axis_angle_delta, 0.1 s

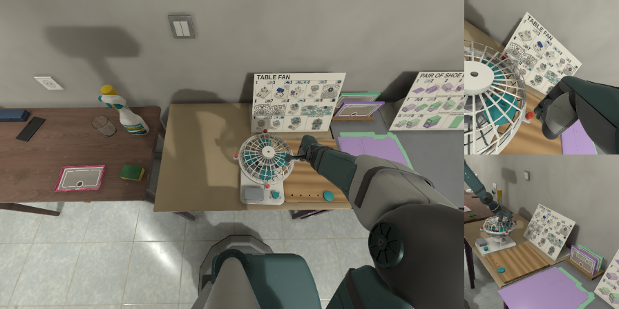R 210 551 210, 0 1 -100, 29 96 1, 0, tips 21 44 80, 17 47 124, 6 44 74. Base. Head 90 65. Camera -60 233 884, 0 42 -91, 100 0 0

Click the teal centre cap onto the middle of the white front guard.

position: 0.0 0.0 0.8; rotation: -0.77 -0.54 -0.33 0.2; thumb: 0.0 0.0 0.0; index: 0.0 0.0 0.0; middle: 0.0 0.0 0.0
base: 0.0 0.0 0.0
